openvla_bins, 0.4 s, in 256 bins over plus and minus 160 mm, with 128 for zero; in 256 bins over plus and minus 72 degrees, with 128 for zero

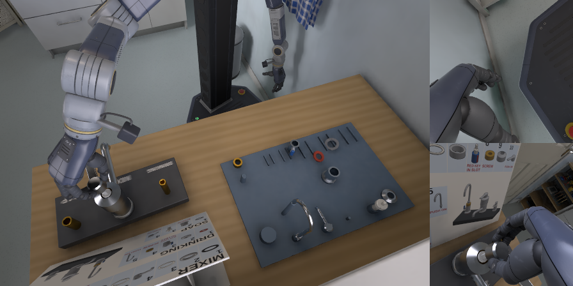R -250 86 516, 1 50 86, -59 70 -40, 23, tips 15 27 124, 24 65 125, 7 67 125, -10 43 56, -22 42 51. L 319 -357 1442, -29 10 95, -53 -85 -7, 96, tips 15 12 123, 21 -106 124, 4 -106 125, -13 -107 122, -28 -104 102. Base. Camera 1505, 0 -50 -86

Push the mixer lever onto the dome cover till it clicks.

128 131 133 128 130 132 22 128 128 128 128 128 128 128 128 128 128 128 128 128 128 128 128 128 128 128 128 128 255 128 128 128 128 128 128 128 128 128 128 128 128 128 128 128 128 128 128
